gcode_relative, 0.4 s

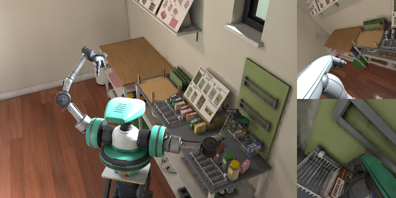R 429 -725 177, 1 -3 -100, 58 -81 3, 68, tips 15 -10 124, 15 102 125, 6 43 73, -10 40 64, -21 39 57. L 393 267 577, 0 0 -100, -100 0 0, 96, tips 15 12 123, 21 -106 124, 4 -106 125, -13 -107 122, -28 -104 102. Base. Camera -1122 -465 1543, 77 21 -60, 23 -97 -4

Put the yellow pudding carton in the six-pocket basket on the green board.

T1 G91 G1 X9.6 Y28.8 Z35.5 A-0.3 B0.9 C8.3 S67.7
T1 M100 (ring) 0.1 -0.2 2.0
T1 M100 (little) -0.5 -0.5 2.4
